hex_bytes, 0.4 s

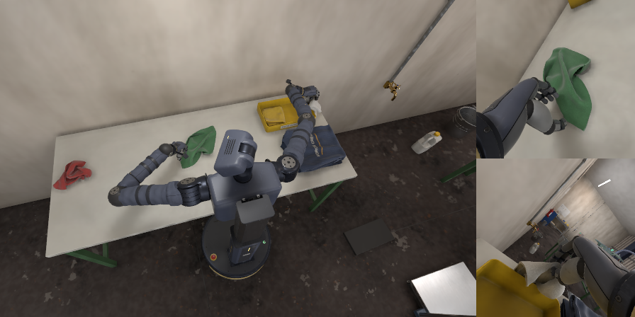R 560 1214 1192, 52 85 7, 80 -51 30, 2, tips 11 40 122, 21 56 124, 5 59 125, -13 53 121, -27 55 109. L -275 1295 763, 0 100 -2, -33 -2 -94, 49, tips 14 -15 124, 21 -79 125, 4 -79 125, -13 -79 122, -28 -81 109. Base. Camera 2170, 4 87 50, 100 -5 0

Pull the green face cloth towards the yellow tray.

8355D380A8C67FC850FF58008008008008008008008008008008008008008008008008008008008008007CD800800800800800800800800800800800800800800800800800800
